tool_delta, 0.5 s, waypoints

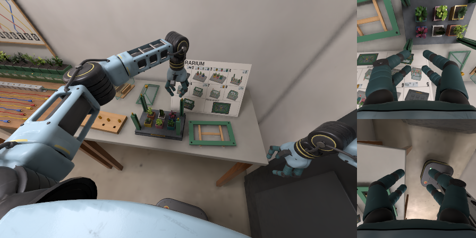R 390 516 164, -1 100 1, -2 1 -100, 46, tips 19 -31 131, 19 31 131, -19 30 131, -19 -30 131. L -8 428 488, 0 100 1, -98 -1 20, 24, tips 19 20 131, 19 -20 131, -19 -19 131, -19 19 131. Base. Head 15 53. Camera 636, 0 80 60, 100 0 0

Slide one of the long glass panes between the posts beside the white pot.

R498500499500500500499t500500500i500500500m500500500r500500500 L586616489501501547499t500500500i500501500m500500500r500500500 B500500500
